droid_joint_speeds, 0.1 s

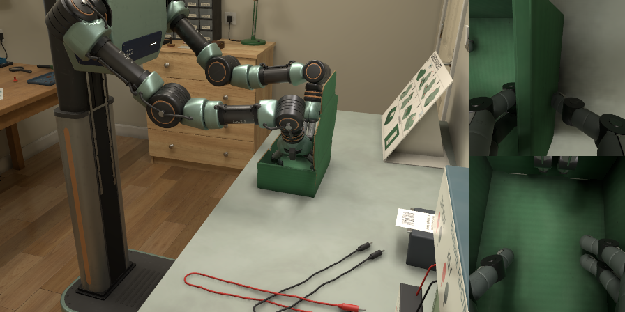R joints 43 -8 54 24 -93 0, 623 -42 23, 0 51 -86, 99 11 7, 70, tips 0 -44 146, 12 42 146, -12 43 147. L joints 44 -9 56 12 -98 -82, 625 78 32, 0 -32 -95, 0 95 -32, 10, tips 0 12 143, 12 -16 146, -12 -15 146. Torso joints 732. Base. Camera 872 -1244 601, -31 86 -41, 94 34 0

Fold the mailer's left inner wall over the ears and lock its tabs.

[0.00, 0.00, 0.01, 0.00, 0.00, 0.00, 0.44, 0.000, 0.000, 0.000, 0.000, 0.000, 0.000, 0.000, 0.000, 0.000, -0.09, 0.18, 0.06, 0.55, 0.09, -0.07, 1.00, 0.000, 0.000, 0.000, 0.000, 0.000, 0.000, 0.000, 0.000, 0.000, 0.000, 0.000, 0.000, 0.00]
